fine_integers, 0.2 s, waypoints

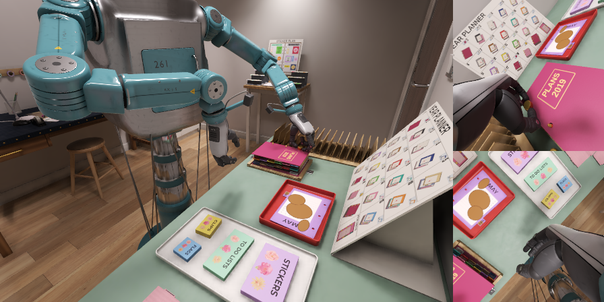R 389 3 131, -15 77 -62, 12 -61 -79, 30, tips 15 24 125, 21 70 126, 4 69 126. L 460 292 52, -1 -1 -100, -98 17 1, 11, tips 18 -29 107, 18 -65 108, 6 -44 74. Base. Camera 794 -447 427, -63 64 -44, 72 69 -2
38907,275,13061,-22299,-2118,1054,3000,1469,2448,12453,2130,6954,12605,387,6943,12563,46011,29172,5195,20092,-23961,-38,1057,1768,-2883,10684,1772,-6505,10816,630,-4375,7393,0,0,0

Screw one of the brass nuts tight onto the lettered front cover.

38848,287,13043,-22298,-2119,1046,3001,1481,2441,12451,2130,6901,12509,390,6952,12560,46018,29454,5395,28717,-12649,35,703,1788,-2806,10692,1868,-5656,10830,629,-4307,7332,-12,33,-1
